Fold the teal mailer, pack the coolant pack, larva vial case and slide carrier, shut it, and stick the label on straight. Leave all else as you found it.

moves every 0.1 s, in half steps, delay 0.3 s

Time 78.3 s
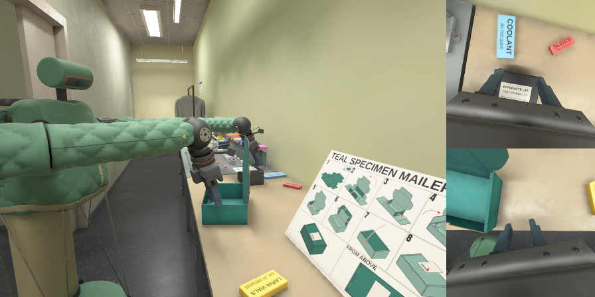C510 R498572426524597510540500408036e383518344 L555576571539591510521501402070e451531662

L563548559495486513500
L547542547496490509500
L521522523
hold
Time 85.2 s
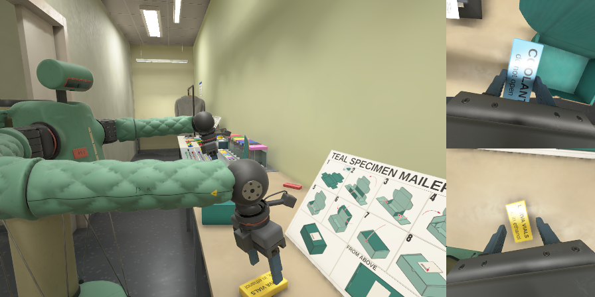C510 R525589371522597514553500415063e387527345 L498571506526597501501500400055e467526629

Le508516475
hold
hold
L497496503500502500500
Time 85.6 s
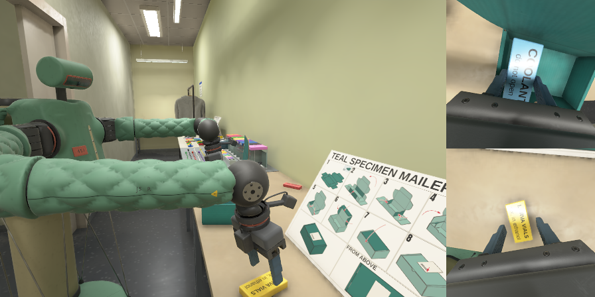C510 R526589371522597514553500415063e387527345 L503578493525597500499500400055e471530618

L500498502
R499510504 L504504501
R498530510500498500500 L510512502
R496540509 L512530503
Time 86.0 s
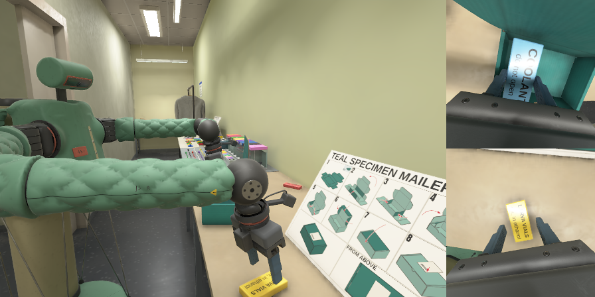C510 R525588371522597514553500415063e387527345 L503577493526597499498500400055e471530618

R497538505 L505552503
R497528503 L500568502e501536494
R497520503e522512511 L498572502
R498512502 L498560502
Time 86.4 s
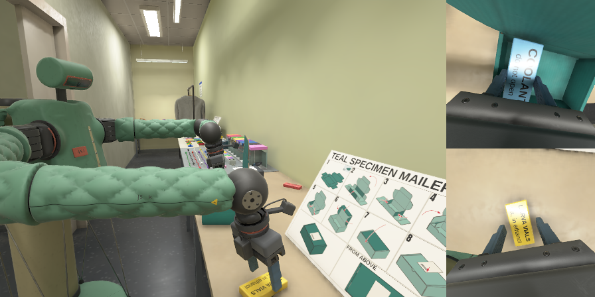C510 R525595372522597514554500416063e387530345 L505582493525597499498500400055e471534618

L498540502
L497526503
hold
L498498502
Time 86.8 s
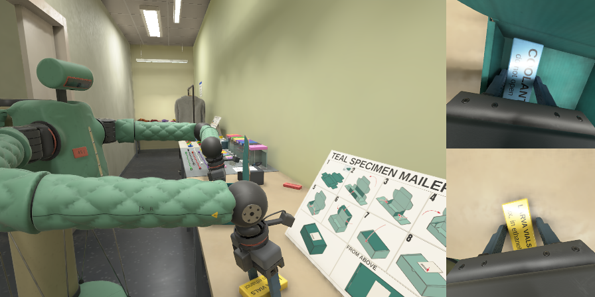C510 R525600372522597514554500416063e387531345 L505596493525597499498500400055e471539618

hold
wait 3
R497494505
R497492505
hold
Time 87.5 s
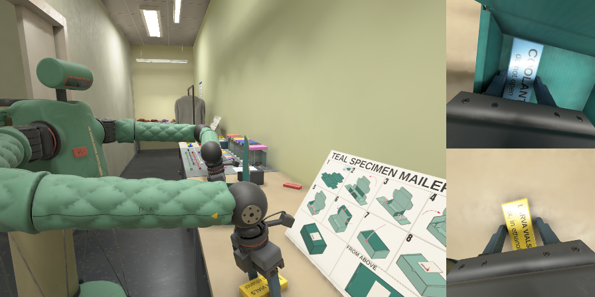C510 R525600372522597514554500416063e387531346 L505599493526597500498500400055e471540618

hold
hold
R500496502500500500496 L500498502500500500510
L500498502500500500508
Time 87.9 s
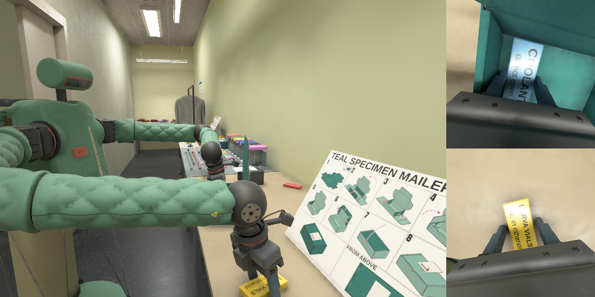C510 R525599372522597514554500416063e387531345 L505599493526597499498500400055e471540618

hold
R498496502500500500496
hold
R498496502500500500496
hold
R497496503498500500496
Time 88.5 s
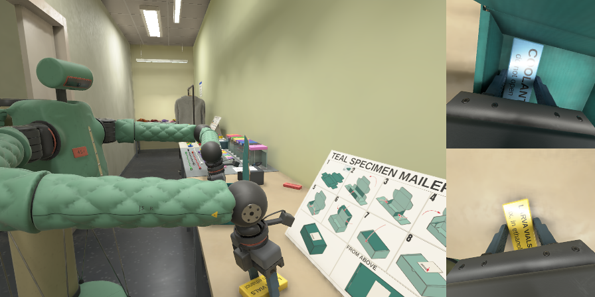C510 R525600372522597514554500416055e387531346 L505599493526597499498500400055e471540618

hold
R498496502500500500496
hold
hold
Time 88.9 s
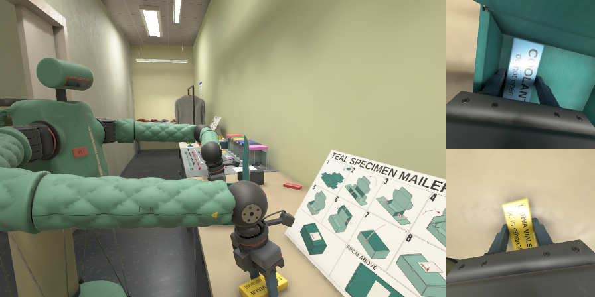C510 R525600372522597514554500416048e387531345 L505599493526597500498500400063e471540618

R495474511500502500500 L495472503
R488436524500508500500 L491430502
R477410546498512500500 L485392503
R464418568498516500500e496472499 L475384503
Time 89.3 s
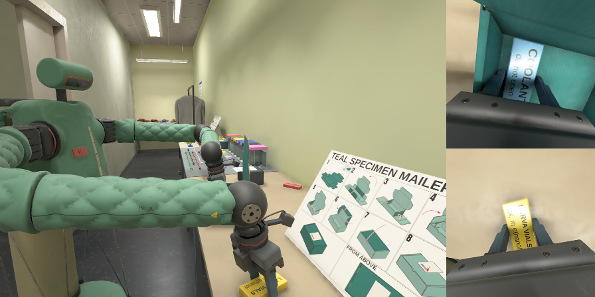C510 R525600372522597514554500416047e387530345 L505599493526597500498500400063e471539618

R458436589500518500500e498478500 L484404525500506500500
R455456599502516500500e505484503 L506442563500518500500
R456470605502514502500e511488507 L530474597500528500500
R453480608500514502500e516492510 L541488610500534500500
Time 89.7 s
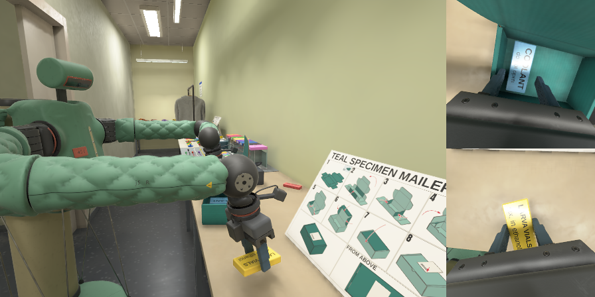C510 R520585382524597511546499411047e383524343 L502578493526597499497500400063e470529620

R458478607500514500500e518488510 L545484602500534500500
R458482605500514500500 L548488599500536500500
R464476607502518500500 L555488592500538500500
R468476608502522502500 L562496588500538500500e474512554
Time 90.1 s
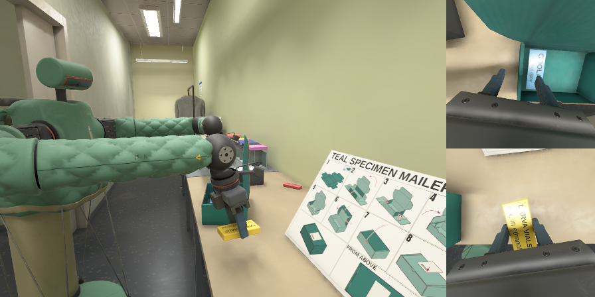C510 R511579404524597509536499407047e383521344 L508573512525597494477500403063e463529640

R475474611502526500500 L576500581500536500500e479510538
R481472613500526500500 L587506569500530500500e490512518
R485480611500526500500 L595512552500524500500e503514495
R491488613500524500500 L603514535500518498500
